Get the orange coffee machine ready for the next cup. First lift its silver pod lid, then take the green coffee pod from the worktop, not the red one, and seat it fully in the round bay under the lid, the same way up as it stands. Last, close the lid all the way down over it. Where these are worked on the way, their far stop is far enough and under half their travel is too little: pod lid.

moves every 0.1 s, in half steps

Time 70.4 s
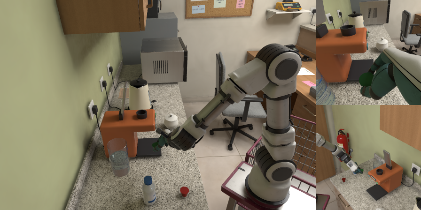C530 R491661439442581514524500597014t515527624i515566626m506545562r490542556e589559409

R467414547500486500500
R468414551501486502500
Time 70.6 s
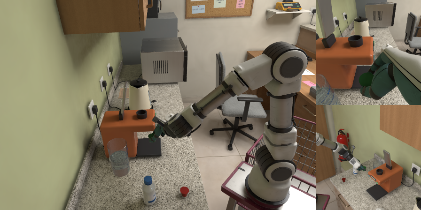C530 R487652445442581511519501598014t515527624i515566626m506545562r490542556e593558410

R470418555503484501500
R471422563503484501500
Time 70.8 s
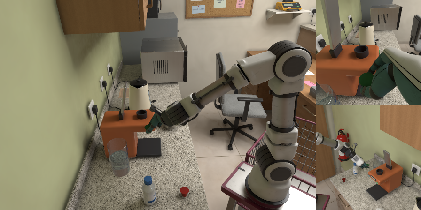C530 R483644450442581508514500599014t515527624i515566626m506545562r490542556e596558410

R475430574501486502500
R482442582501488502500
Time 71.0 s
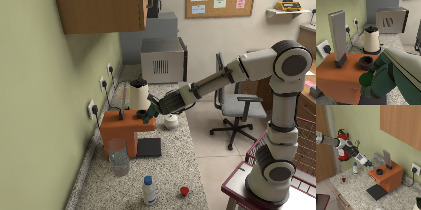C530 R480636458441581505508500600014t515527624i515566626m506545562r490542556e597558411

R486450591500488500500
R488466586500488500500
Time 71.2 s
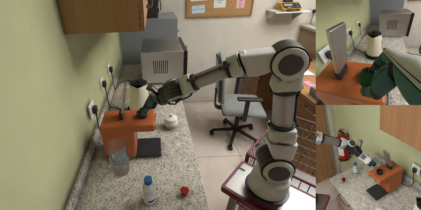C530 R478631467441581502504500600014t515527624i515566626m506545562r490542556e596558413

R488480580501488502500
R490500551501492502500
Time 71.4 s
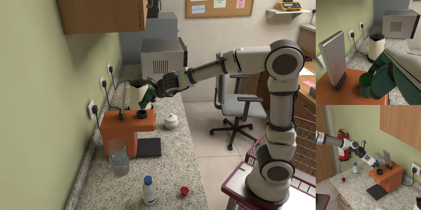C530 R476629476441581499499500600014t515527624i515566626m506545562r490542556e594558414

R493516526
R495520504
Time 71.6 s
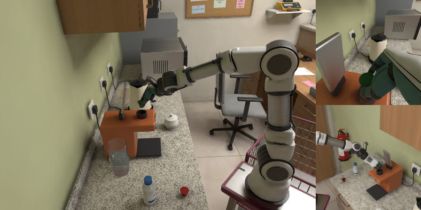C530 R475631479441581498498500600014t515527624i515566626m506545562r490542556e591559416

hold
hold
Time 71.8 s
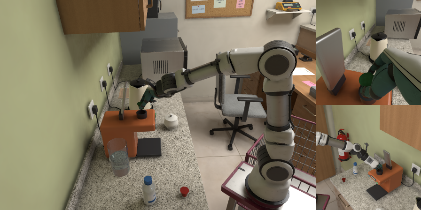C530 R475633479441581498498500600014t515527624i515566626m506545562r490542556e590559416

hold
R503510501
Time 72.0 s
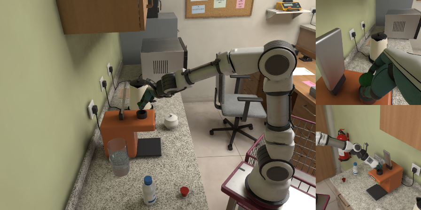C530 R475633479441581499498500600014t515527624i515566626m506545562r490542556e590559416

R503524501
R503526501
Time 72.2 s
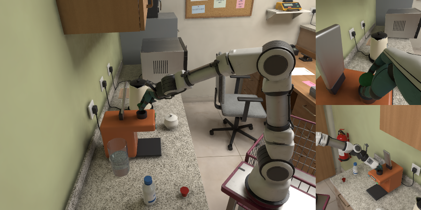C530 R475636479441580499498500600014t515527624i515566626m506545562r490542556e589559416

R504520500
R504516499
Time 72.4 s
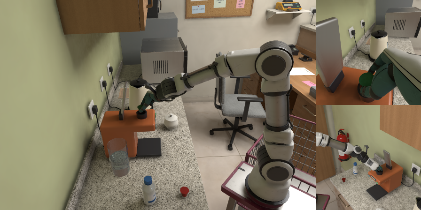C530 R475638479441580499498500600014t515527624i515566626m506545562r490542556e588559416

R504512499t501507499i500493498r500501500
Rt500502500i500498500r500501500
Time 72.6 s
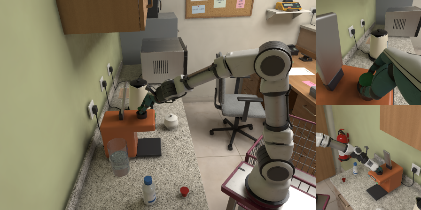C530 R475640479441580499498500600014t515527624i515566626m506545562r490543556e587560416

Rt500499500i500501500r500499500
Rt499497500i501503500r500499500
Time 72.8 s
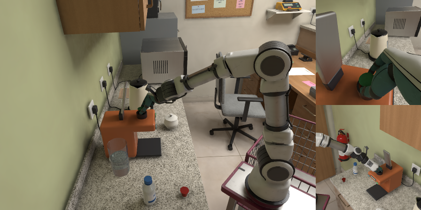C530 R475640479441580499498500600015t516526625i515567626m506545562r490543556e587560416

Rt499495500i500505500
Rt499488500i500513500m500499505r500499504
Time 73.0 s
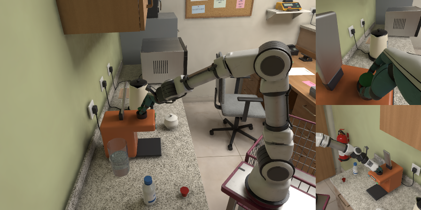C530 R475640479441581499498500600017t516525624i515569626m506545562r490542556e587560416

Rt499486500i500510500m500499506r500498506
Rt499487499m500501507r500499507
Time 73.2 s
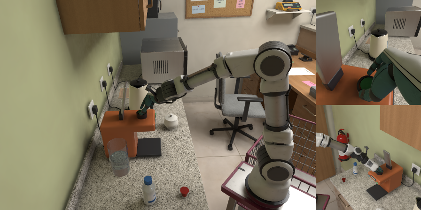C530 R475640479441581499498500600030t515516625i515578626m506544566r490541560e587560416

Rt500498500i500501500m500500506r500499506
Rt500503500m500500505
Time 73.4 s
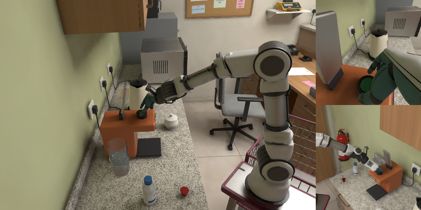C530 R475640479441581499498500600036t515511624i515579626m506544570r490540564e587560416

Ri500499500m500499504
Rr500500501
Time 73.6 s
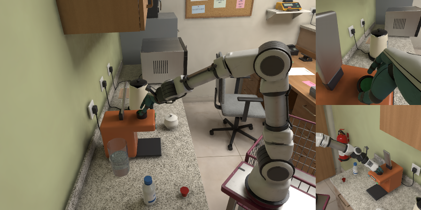C530 R475640479441581499498500600031t515515624i515579626m506544573r490540565e587560416

Rt500501500
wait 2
R503480501
